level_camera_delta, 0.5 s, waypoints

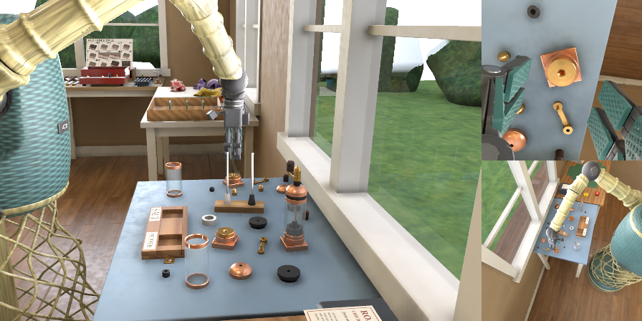R -21 395 1354, 0 100 0, 4 0 100, 70. Base. Camera 1310, 0 30 95, 100 -1 0

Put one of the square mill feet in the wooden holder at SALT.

R500578500500500499499 B500500500
